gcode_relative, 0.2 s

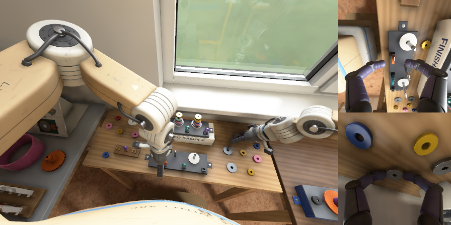R 438 -275 0, 33 23 -91, -56 83 0, 33, tips 0 -26 129, 0 24 130. L 268 53 61, 2 -2 -100, 100 5 2, 39, tips 0 29 131, 0 -27 131. Base. Camera 99 6 584, 61 8 -79, 12 -99 0

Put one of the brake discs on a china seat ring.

T1 G91 G1 X0.0 Y0.0 Z0.0 A0.0 B0.0 C0.0 S17.5
T1 M100 (thumb) 0.0 8.9 -5.1
T1 M100 (index) 0.0 -12.7 -9.0
T2 G91 G1 X22.0 Y21.7 Z18.1 A-3.4 B0.2 C6.6 S48.8
